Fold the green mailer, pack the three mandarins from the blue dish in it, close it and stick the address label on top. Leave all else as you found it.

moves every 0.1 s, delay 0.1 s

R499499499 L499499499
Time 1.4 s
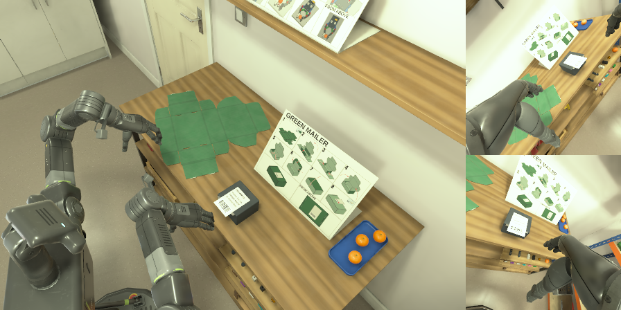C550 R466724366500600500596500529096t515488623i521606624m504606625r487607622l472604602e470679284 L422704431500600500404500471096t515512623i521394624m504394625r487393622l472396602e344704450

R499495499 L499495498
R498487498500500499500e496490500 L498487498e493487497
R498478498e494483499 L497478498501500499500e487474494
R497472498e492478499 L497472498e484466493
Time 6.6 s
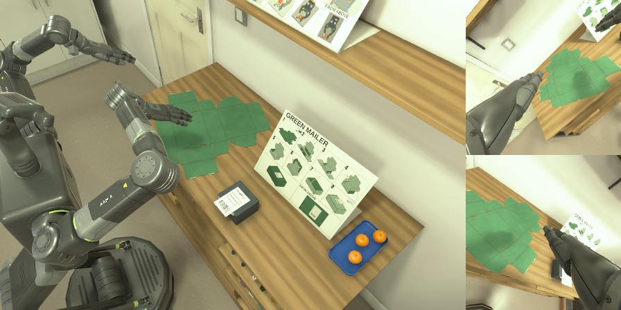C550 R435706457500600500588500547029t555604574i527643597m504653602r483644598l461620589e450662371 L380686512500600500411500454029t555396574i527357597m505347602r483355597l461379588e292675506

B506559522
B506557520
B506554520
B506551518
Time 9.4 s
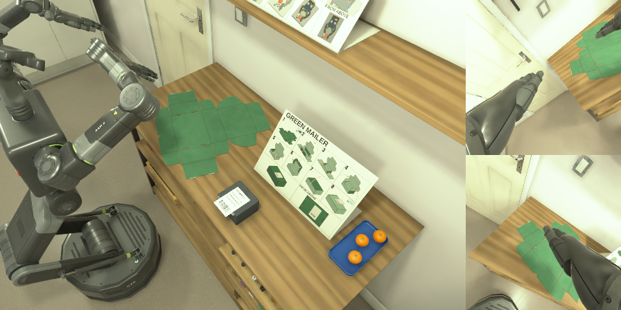C550 R394709520482598503580513558029t555604574i527643597m504653602r483645598l461620589e429664439 L339686566500600500419500442029t555396574i527357597m505347602r483355597l461379588e250675550

R469505501504504529500e509513496
R465501501504506533500e509514496
R463496501503508537500e510516495
R461489501502510541500e511517493
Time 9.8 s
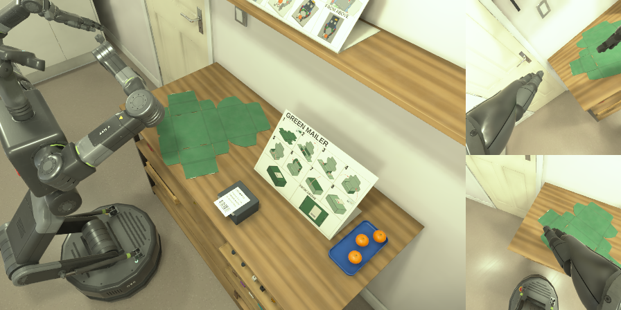C550 R377710522439578511570547553029t555604574i526643597m504653602r483645598l461620589e433670437 L339686566500600500419500442029t555396574i527357597m505347602r483355597l461379588e250675550

R463480501500512546500e512521492
R467471502498514549500e512522492
R474463504496517553500e512523490
R484455506494519556500e512525488
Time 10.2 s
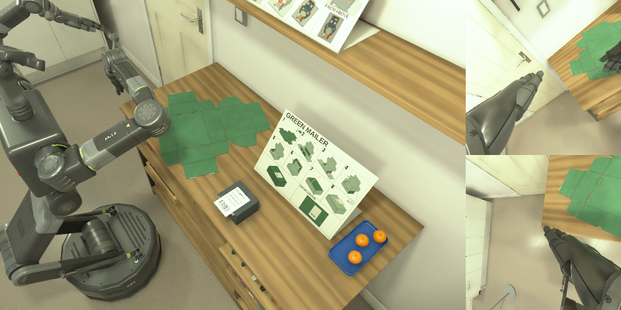C550 R363699523408533524540581543029t555604574i526643597m504653602r483645598l461620589e437676434 L339686566500600500419500442029t555396574i527357597m505347602r483355597l461379588e250675550

R498450508491521559500e512528487
R513447510487522562500e511528486
R529449513484522564500e510530486
R543453514482521565500e509527484
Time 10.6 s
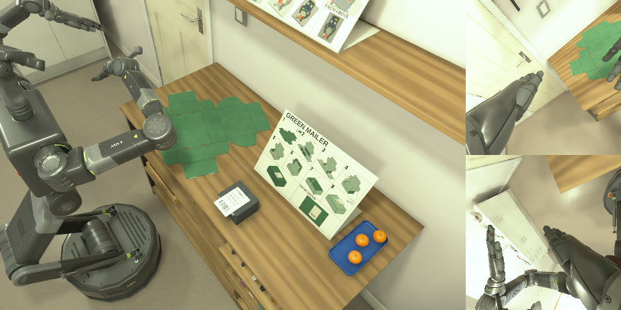C550 R364677528423463552474593526029t555604574i526643597m504653602r483645598l461620589e442686428 L339686566500600500419500442029t555396574i527357597m505347602r483355597l461379588e250675550

R553461513481520566500e507526485
R560470510480519566500
R565483508479517567500
R568498505478516568500
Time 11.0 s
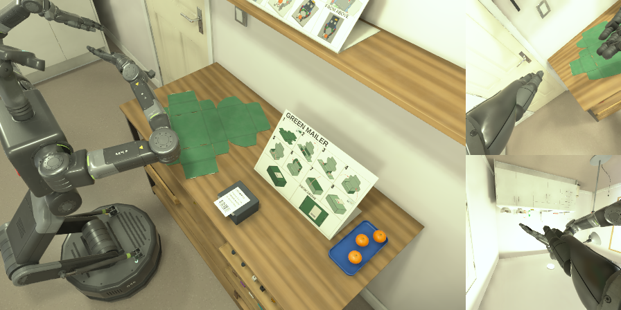C550 R392661535500443582409534524029t555604574i526643597m504653602r483645598l461620589e445699421 L339686566500600500419500442029t555396574i527357597m505347602r483355597l461379588e250675550

R568514502477516568500
R565529497477515566500
R560543492477515566500
R555552487477517563500
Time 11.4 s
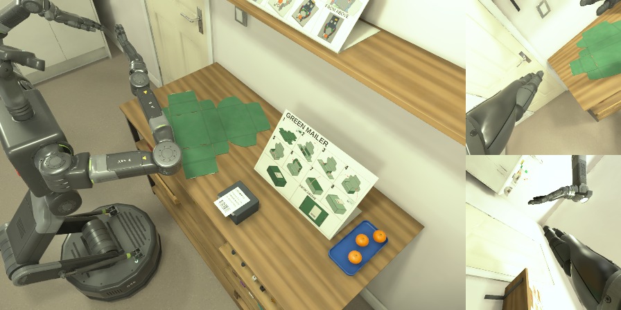C550 R418671536547491588416466541029t555604574i526643597m504653602r483645598l461620589e446705416 L339686566500600500419500442029t555396574i527357597m505347602r483355597l461379588e250675550

R554555482479521557500
R559553477481525551500
R561549471482528545500
R559547465483530541500
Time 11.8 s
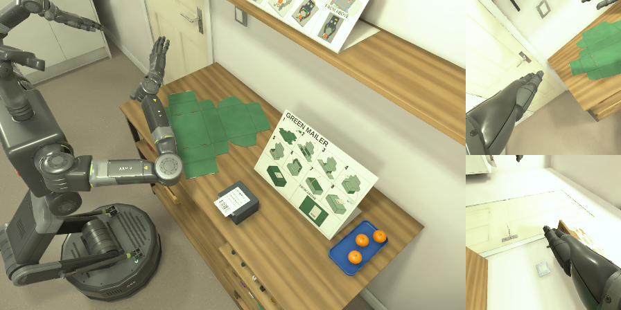C550 R441695528552555565476436573029t555604574i526643597m504653602r483645598l461620589e446712410 L339686566500600500419500442029t555396574i527357597m505347602r483355597l461379588e250675550

R550546459484531538500
R540544455485530535500
R530540453485528533500
R522536453486527530500
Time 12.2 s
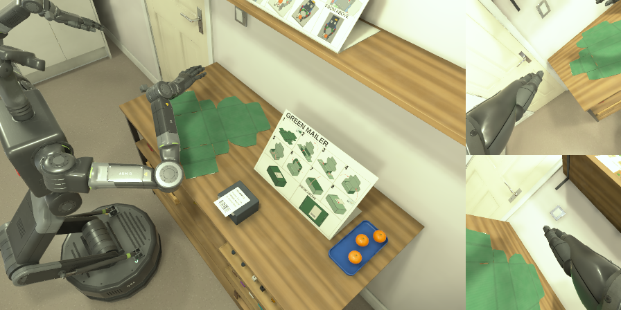C550 R459716510532590530539458582029t555604574i526643597m504653602r483645598l461620589e446714404 L339686566500600500419500442029t555396574i527357597m505347602r483355597l461379588e250675550

R515532453486526527500
R509527454486524525500
R505522456487522522500
R502518460488519519500
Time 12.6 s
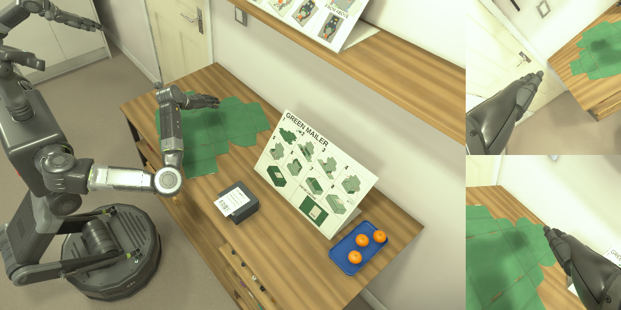C550 R463729490501600506575496566029t555604574i526643597m504653602r483645598l461620589e446715400 L339686566500600500419500442029t555396574i527357597m505347602r483355597l461379588e250675550

R500514464489517517500e499503495
R499510467489515515500e499503496
R497507471491513512500e500502496
R497506476492511510500
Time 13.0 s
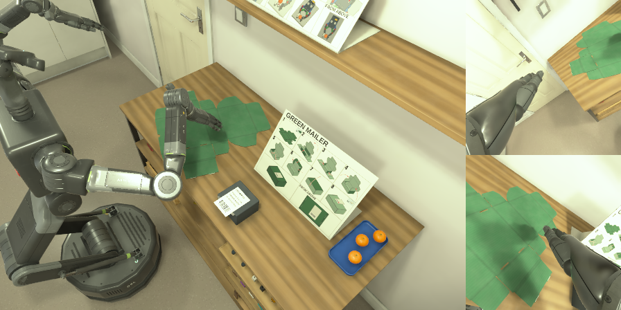C550 R462735476477597493586523545029t555604574i526643597m504653602r483645598l461620589e446716397 L339686566500600500419500442029t555396574i527357597m505347602r483355597l461379588e250675550

R497504480493508508500
R498501485494506506500
R498500489496504504500
R499500494498502502500
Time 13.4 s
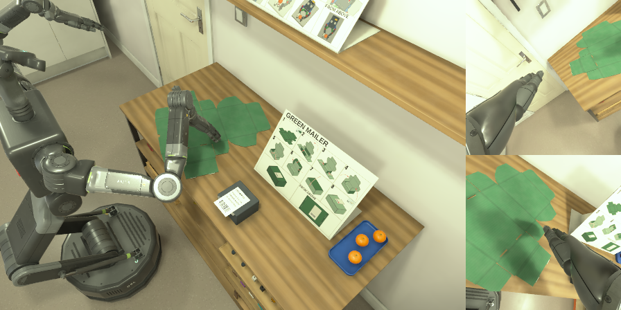C550 R460736468466593488588536532029t555604574i526643597m504653602r483645598l461620589e446716395 L339686566500600500419500442029t555396574i527357597m505347602r483355597l461379588e250675550

R500500497
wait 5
R500499499
hold
R500499498
hold
hold
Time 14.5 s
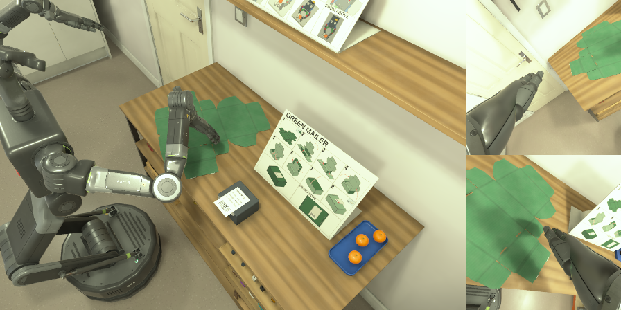C550 R460737467465593487587537531029t555604574i526643597m504653602r483645598l461620589e446716394 L339686566500600500419500442029t555396574i527357597m505347602r483355597l461379588e250675550

hold
L500499500
L500499503500500499500
L499499507499499498500
L499499513498498496500
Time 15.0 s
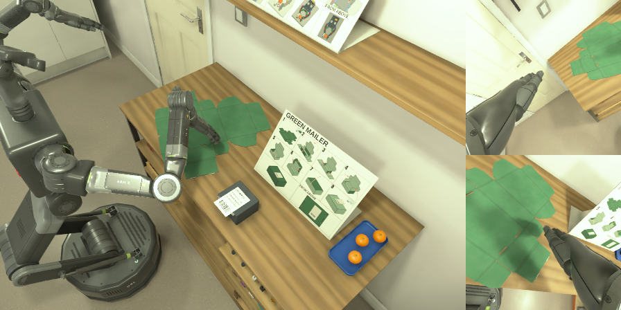C550 R460737467465593487587537531029t555604574i526643597m504653602r483645598l461620589e446716394 L339686567501600500419501442029t555396574i527357597m505347602r483355597l461379588e250676550

L499500519497498495500
L499503524496498493500
L499506529496497493500
L501509533495497492500
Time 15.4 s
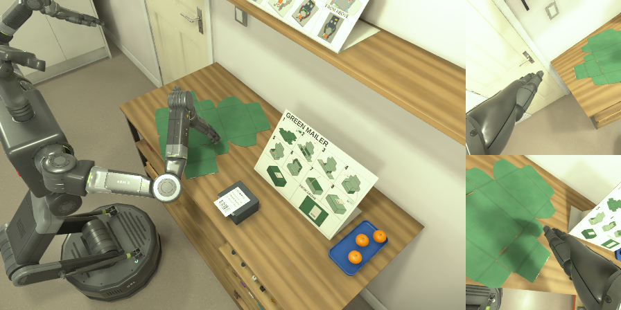C550 R460737467465593488587537531029t555604574i526643597m504653602r483645598l461620589e446716394 L339687576509599495421504439029t555396574i527357597m505347602r483355597l461379588e251683553

L504513536494497492500
L507519538493498493500e517535514
Re500501502 L512526538492498494500e523536514
L519531537491499495500e532540516
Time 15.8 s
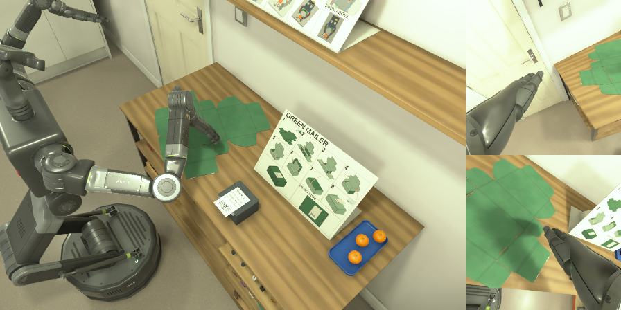C550 R460736467465593487588537531029t555604574i526643597m504653602r483645598l461620589e446716394 L341693591520597486424506436029t555396574i527357597m505347602r483355597l461379588e257697559

L527538533491500496500e539539516
L535540528492502497500e543536513
L543544521492504499500e549533511
L552545513492506501500e557529510
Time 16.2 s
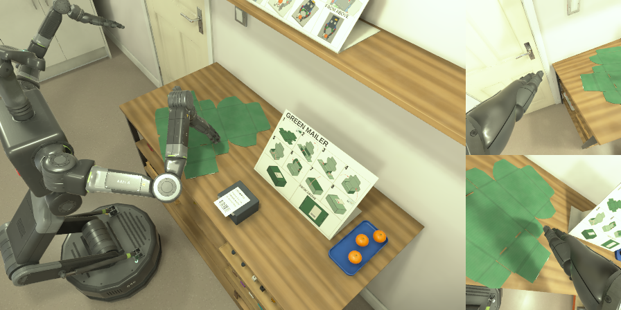C550 R460737467465593487588537531029t555604574i526643597m504653602r483645598l461620589e446716394 L353709604525593473423502436029t555396574i527357597m505347602r483355597l461379588e272713565

L559543505494507504500e561522507
L566541495496509506500e564517503
R500498499 L569536486497511507500e566510499
L570531478499512508500e567504495
